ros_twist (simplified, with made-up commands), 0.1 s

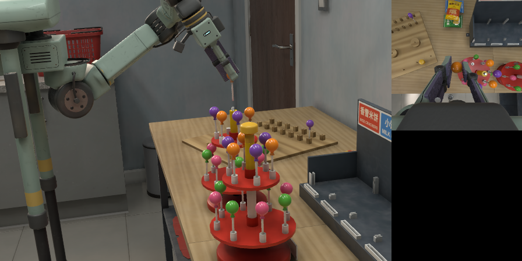R 644 -273 319, 50 0 -87, -1 -100 0, 22. Base. Camera 358 -1520 544, 14 95 -28, 98 -17 -6

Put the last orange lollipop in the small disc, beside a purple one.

twist: {linear: {x: -0.069, y: -0.144, z: -0.087}, angular: {x: -0.02, y: 0.02, z: -0.11}}
gripper: {position: 0.018}
cmd_vel: {linear: {x: 0.000, y: 0.000}, angular: {z: 0.00}}
